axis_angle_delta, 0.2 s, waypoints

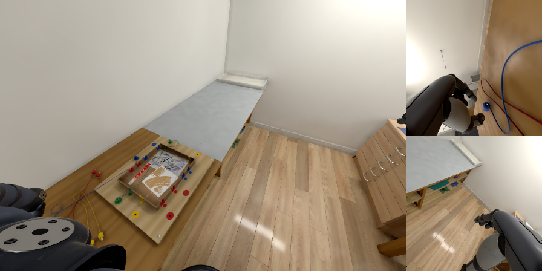R 460 -309 1279, 0 0 -100, 100 0 0, 96, tips 15 -12 123, 21 106 124, 4 106 125, -13 107 122, -28 104 102. L 16 543 835, -7 -79 -61, 100 -9 0, 14, tips 15 -26 124, 15 -67 126, 6 -43 74, -10 -40 66, -21 -39 59. Base. Head 20 40. Camera 130 29 1444, 72 26 -64, 34 -94 0

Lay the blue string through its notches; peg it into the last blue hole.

right position: 0.0 0.0 0.0
left position: 0.1 -0.5 -2.0; rotation: 0.66 0.25 -0.71 0.7; gripper: 0.8; thumb: 0.0 -0.6 0.0; index: 0.1 0.6 0.0; middle: 0.0 0.0 -0.1; little: 0.0 0.0 0.0
base: 0.0 0.0 0.0
